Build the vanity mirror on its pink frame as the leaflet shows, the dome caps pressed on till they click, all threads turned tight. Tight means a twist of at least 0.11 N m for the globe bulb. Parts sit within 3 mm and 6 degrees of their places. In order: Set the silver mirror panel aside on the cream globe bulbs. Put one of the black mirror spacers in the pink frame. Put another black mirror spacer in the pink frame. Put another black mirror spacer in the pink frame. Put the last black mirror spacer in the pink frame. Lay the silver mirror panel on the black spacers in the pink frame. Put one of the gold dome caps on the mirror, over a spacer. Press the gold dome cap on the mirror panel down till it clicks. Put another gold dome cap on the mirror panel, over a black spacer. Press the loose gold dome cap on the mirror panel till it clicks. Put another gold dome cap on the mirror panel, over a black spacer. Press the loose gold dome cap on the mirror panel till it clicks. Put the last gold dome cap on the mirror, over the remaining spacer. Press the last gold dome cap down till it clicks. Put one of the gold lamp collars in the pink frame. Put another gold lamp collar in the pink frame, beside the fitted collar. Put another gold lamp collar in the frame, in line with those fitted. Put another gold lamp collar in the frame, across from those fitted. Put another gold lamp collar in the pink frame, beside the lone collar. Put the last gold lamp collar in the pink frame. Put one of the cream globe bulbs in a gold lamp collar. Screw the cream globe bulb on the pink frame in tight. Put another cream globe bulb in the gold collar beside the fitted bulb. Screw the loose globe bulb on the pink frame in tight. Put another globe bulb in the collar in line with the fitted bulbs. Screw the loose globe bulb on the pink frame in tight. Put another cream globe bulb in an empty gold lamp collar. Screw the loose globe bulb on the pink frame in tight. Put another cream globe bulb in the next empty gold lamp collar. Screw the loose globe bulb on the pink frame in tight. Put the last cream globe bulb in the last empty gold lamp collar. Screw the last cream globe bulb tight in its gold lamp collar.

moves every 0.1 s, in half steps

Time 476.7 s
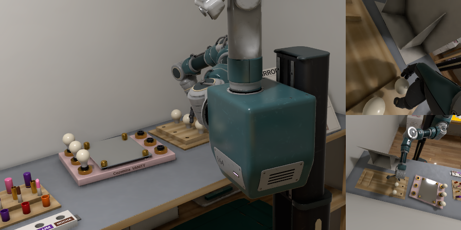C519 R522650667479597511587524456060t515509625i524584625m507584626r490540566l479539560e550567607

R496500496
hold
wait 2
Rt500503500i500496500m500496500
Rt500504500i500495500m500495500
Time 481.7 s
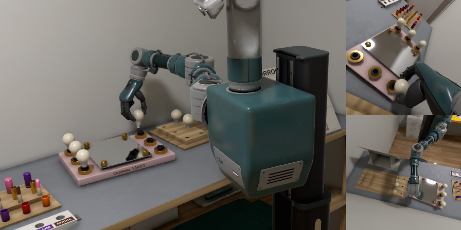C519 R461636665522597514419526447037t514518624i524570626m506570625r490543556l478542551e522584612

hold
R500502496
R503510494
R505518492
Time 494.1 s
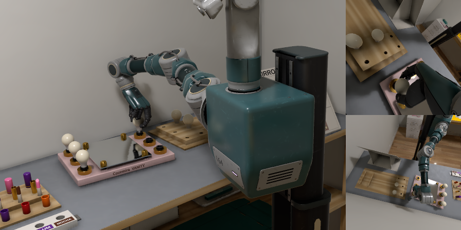C519 R462643665480597515580525445035t514520624i524571625m506569626r490543556l478542550e504578610

R502496496500498500500t500499500i500501500m500501500r500499500
R504496496500494500500t500499500i500501500m500501500r500499500
R504496496500482500500t500498500i500502500m500502500
R504498498498464500500t500498500i500502500m500502500
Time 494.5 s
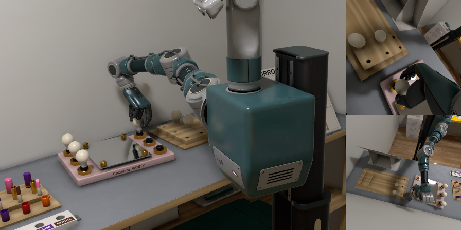C519 R462643665480597513584524452040t514517624i524573626m506571626r490542556l478542550e505577610

R502498500498430500500t500496500i500506500m500506500r500500501l500500501
R502498500500398500500t501490500i500510500m500512499r500498503l500498503
R502498500500378500500t501492500r500499506l501497504
R502498502500374500500t501497500l500499504e554476503
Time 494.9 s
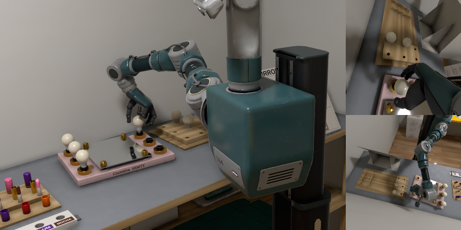C519 R462643665477597496595524519059t515508624i524582626m506583625r490541560l478540554e512572611

R500498502500376500500r500500503l500500502
R498498502500376502500r500500502l500500502
R498498500500376500500t500501500r500500502
R496498500500376500500l500500502
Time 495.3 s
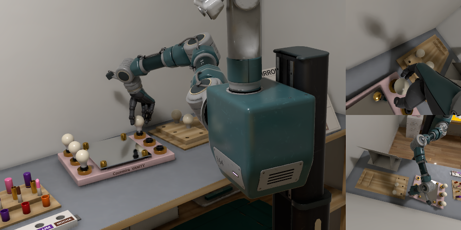C519 R462643665489597479547524585058t515510624i524583626m506584625r490541563l478540556e524567611

R494500497500376500500r500500502
R494500497500376500500r500500502l501500502
R496498498500380500500l501500502
R496498496500384500500r500500502
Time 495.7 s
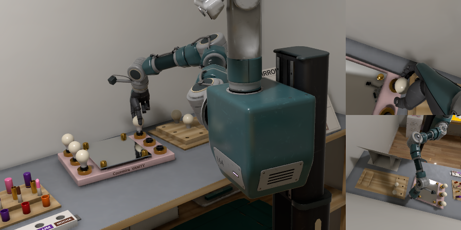C519 R462643665509597477467525591058t515510624i524583626m506584625r490541565l479540559e534568610

R496498496500388500500l500500501e522548504
R496500496500390500500l500499501
R499500494500390500500
R499500492500390500500
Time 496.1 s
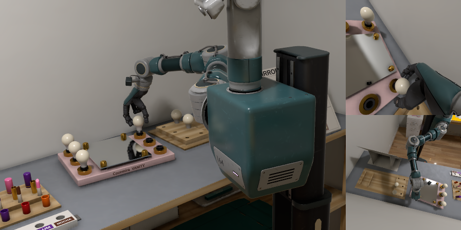C519 R462643665523597489413526542058t515510624i524583626m506584625r490541566l479539560e537577611

R499498492500388500500
R499498492500386500500
R499498492500382500500
R501498492500378500500
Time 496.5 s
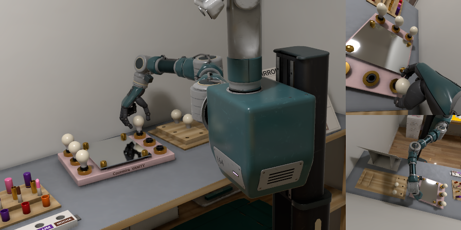C519 R462643665524597508409526467058t515510624i524583626m506584625r490541566l479539560e529585612

R501498492500374500500
R503498492500374500500
R505498492500378500500
R507498493500394500500
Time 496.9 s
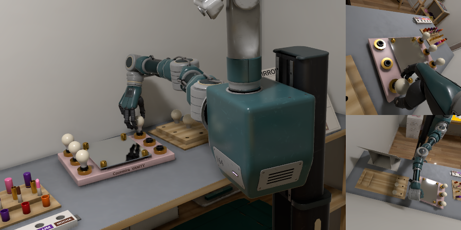C519 R461643665510597523465525410058t515510624i524583626m506584625r490541566l479539560e510585611

R507498495500416500500
R507498495502452498500
R505498492502480498500
hold
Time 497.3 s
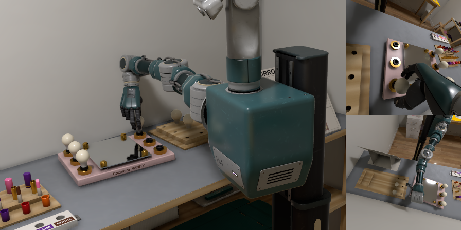C519 R461643665503597525494526404058t515510624i524583626m506584625r490541566l479539560e502585610

R505498492500500500500
hold
Rt500501500i499499500
Rt500505500i499495500m500495500
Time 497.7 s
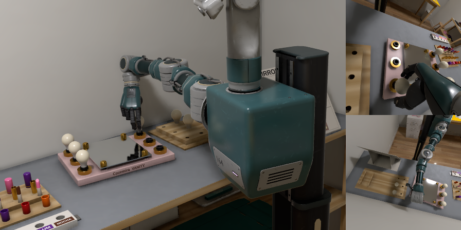C519 R461643665503597525494525403058t515510624i524582626m506584625r490541566l479539560e502585610

hold
Rt500505500i500495500m500495500
Rt500504500i500495500m500495500
Rt500504500i500495500m500495500
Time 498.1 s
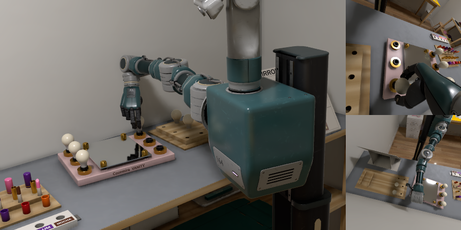C519 R461643665503597525494525404046t515516624i523577626m506578625r490541566l479539560e502585610

Rt500504500i500495500m500495500
Rt500504500i500494500m500495500
Rt500504500i500494500m500495500
Rt500499500i500500499m500495500
Rt500504499i500497499m500499499r500500499
Rt501512498i499493498m500496498r500500497l500501498
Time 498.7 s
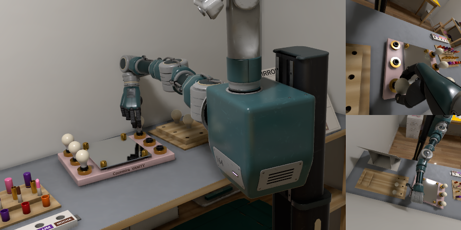C519 R461643665503597525494525404038t515519624i524572625m506571625r490541566l479539560e502585610

Rt501519496i499490498m500493497l501500497
R503494492500514500500t501514498i499492499m500494499r500500497l501501497
R501492492500536500500i499491499r500500497l501501497
R501492492500568500500
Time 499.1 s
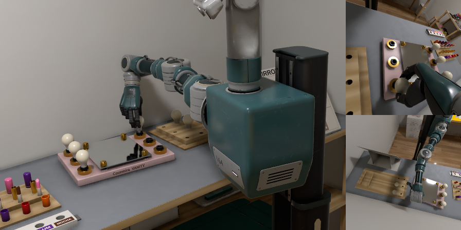C519 R461643665507597525478526406036t515521624i524572626m506572625r490541562l479540556e504585610

R499494492500596500500t501515497i499490498m500492498r500500497l500500498
R499494494500614500500t502517496i499489497m500491497r500500497l500500498
R498494496500620502500t503520495i498489497l500500498
R500494498502622502500r500501497l500501498
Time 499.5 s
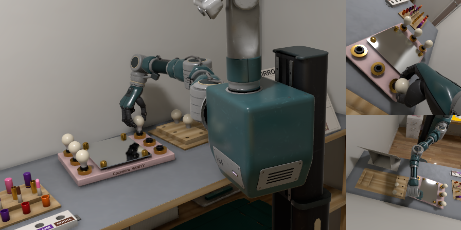C519 R461643665522597513418526449035t514521624i524571626m506571625r491541559l479540553e520586612

R500494498502622502500m500491497l500501498
R500494498500622500500
R500494500500618500500r499501498l500501499
R500494500502616500500
